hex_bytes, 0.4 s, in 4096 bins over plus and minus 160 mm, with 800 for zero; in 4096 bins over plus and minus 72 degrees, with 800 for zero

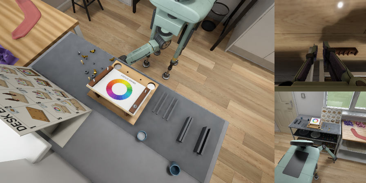R -321 1316 749, -18 94 -28, 84 0 -54, 15. Base. Camera 1375, 4 92 38, 100 -5 0

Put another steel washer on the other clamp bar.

7917088AD7FF7F6801DF8800800800
